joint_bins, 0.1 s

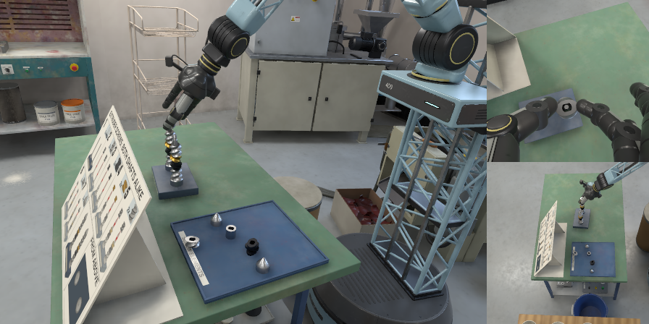R joints -6 43 -4 98 -40 8 144, 908 -1 186, 54 -11 -83, -21 -98 0, 25, tips 0 -27 175, 30 94 176, 0 22 178, -30 94 177. Torso joints 631. Camera 948 927 532, -24 -86 -46, -97 24 6

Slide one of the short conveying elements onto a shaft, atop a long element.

127 129 127 128 128 127 128 17 128 128 128 128 128 128 128 128 128 128 128 128 128
